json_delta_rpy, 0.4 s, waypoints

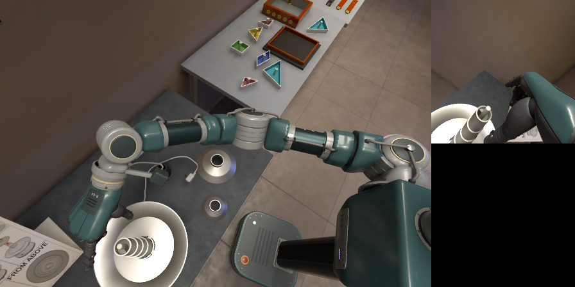R 598 206 397, -11 31 -94, 10 95 30, 71, tips 15 -11 123, 15 106 124, 6 43 75, -10 40 66, -21 39 60. Base. Camera 418 161 898, 9 -46 -88, -93 -35 8

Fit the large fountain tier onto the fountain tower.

{"arm": {"position": {"x": -3.4, "y": -8.7, "z": -2.4}, "rotation": {"roll": 0.7, "pitch": 0.9, "yaw": -2.5}, "grip": 0.60, "thumb": {"thumb_x": 0.0, "thumb_y": 9.8, "thumb_z": 1.9}, "index": {"index_x": -0.1, "index_y": -11.0, "index_z": 2.0}, "middle": {"middle_x": -0.2, "middle_y": -0.2, "middle_z": -0.9}, "ring": {"ring_x": -0.1, "ring_y": -0.1, "ring_z": -0.6}, "little": {"little_x": 0.6, "little_y": 0.1, "little_z": -0.7}}, "base": {"forward": 0.1, "left": 0.0, "turn_left": 0.0}}
